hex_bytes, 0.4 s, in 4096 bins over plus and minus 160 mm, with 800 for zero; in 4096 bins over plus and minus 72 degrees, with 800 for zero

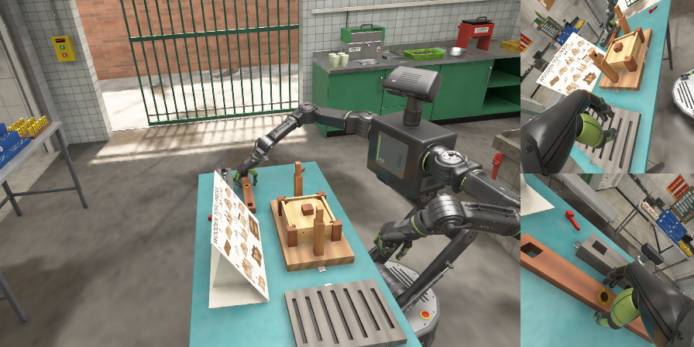R -114 865 1423, 0 100 0, -99 0 -12, 55, tips 15 12 124, 24 82 126, 6 82 125, -10 40 66, -21 39 59. L 337 707 748, -1 100 0, 79 0 -61, 19, tips 15 -30 125, 24 -64 126, 6 -64 125, -10 -41 66, -22 -39 59. Base. Camera 903, -3 49 87, 100 6 0

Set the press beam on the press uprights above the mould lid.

8018038A680080080092480085E8017FE78E7FE801792801800800800800800800800800800800800800CC8800800800800800800800800800800800800800800800800800800
